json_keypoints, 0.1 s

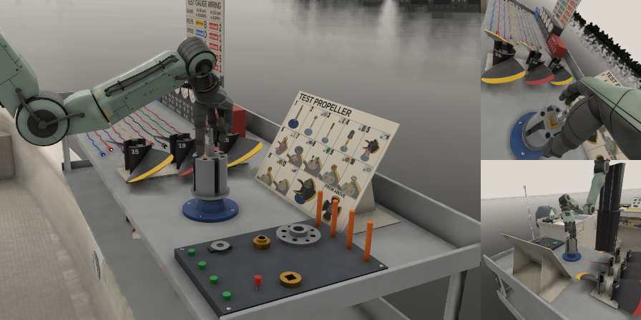R 644 162 1071, 0 0 -100, 52 85 0, 100, tips 19 -3 149, 31 116 150, 8 116 150, -13 49 79. Base. Camera 424 -1087 1466, 22 92 -33, 97 -23 1
{"arm": {"points": [644.1, 162.2, 1190.6, 612.7, 110.8, 1070.6, 675.5, 213.4, 1070.5], "thumb": [19.3, -3.3, 149.2], "index": [30.9, 115.9, 150.2], "middle": [7.9, 116.3, 150.2], "ring": [-13.3, 48.9, 79.3]}, "base": [0.0, 0.0, 0.000]}

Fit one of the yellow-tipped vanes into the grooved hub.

{"arm": {"points": [644.6, 162.3, 1229.5, 612.7, 110.7, 1109.7, 675.5, 213.5, 1109.3], "thumb": [19.1, -3.3, 149.2], "index": [30.7, 116.0, 150.1], "middle": [7.9, 116.6, 150.3], "ring": [-13.3, 48.8, 78.9]}}
